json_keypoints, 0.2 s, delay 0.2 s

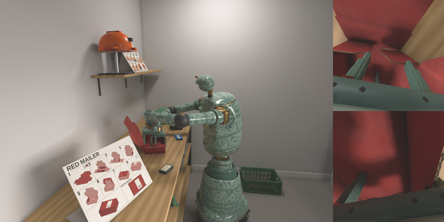R 538 32 18, -2 26 -97, -100 0 2, 101. L 606 139 93, 5 -1 -100, 100 -1 5, 70. Base. Camera 562 1564 668, -6 -97 -23, -100 7 -3
{"right": {"points": [540.0, 1.0, 133.6, 598.4, 32.2, 16.6, 477.4, 32.3, 18.9]}, "left": {"points": [599.5, 140.3, 213.2, 650.9, 139.0, 95.7, 560.5, 139.8, 91.1]}, "base": [0.0, 0.0, 0.000]}

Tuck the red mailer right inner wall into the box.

{"right": {"points": [544.0, 0.6, 125.1, 598.9, 31.4, 6.3, 477.9, 31.4, 12.2]}, "left": {"points": [577.8, 139.2, 195.7, 624.3, 138.1, 76.3, 534.5, 138.8, 75.1]}, "base": [0.2, 0.0, 0.000]}
